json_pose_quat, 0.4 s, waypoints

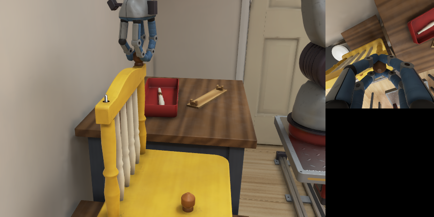R 804 88 1009, 0 0 -100, -39 -92 0, 0, tips 19 -8 146, 18 5 144, -18 9 147, -18 -1 145. Base. Camera 619 913 1191, 14 -92 -36, -99 -15 0
{"arm": {"position": [0.804, 0.088, 1.009], "rotation": [0.002, -0.980, 0.199, 0.003], "gripper": 0.000, "thumb": [0.019, -0.008, 0.146], "index": [0.018, 0.005, 0.144], "middle": [-0.018, 0.009, 0.147], "ring": [-0.018, -0.001, 0.145]}, "base": [0.000, 0.000, 0.000]}

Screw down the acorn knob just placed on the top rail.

{"arm": {"position": [0.805, 0.088, 1.011], "rotation": [0.002, -0.991, 0.137, 0.001], "gripper": 0.025, "thumb": [0.018, -0.021, 0.146], "index": [0.018, 0.022, 0.147], "middle": [-0.018, 0.020, 0.147], "ring": [-0.018, -0.022, 0.147]}}
